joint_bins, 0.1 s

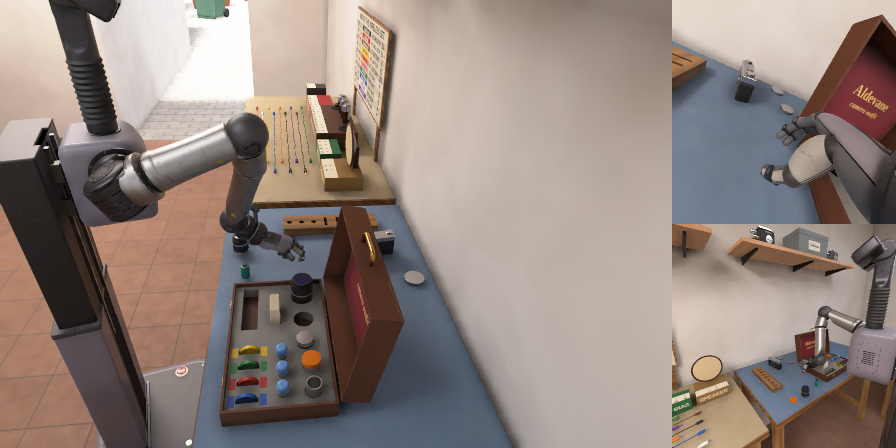R joints 116 6 22 128 34 74 11, 448 -96 59, 40 15 -90, 73 -65 21, 39, tips 12 14 104, 20 65 105, 5 65 105, -8 34 55. Torso joints 832. Base. Camera 195 -1010 803, 32 77 -56, 93 -36 4

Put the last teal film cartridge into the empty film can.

125 127 136 122 147 131 126 124 128 128 128 128 128 128 128 128 128 128 128 128 128 128 128 128
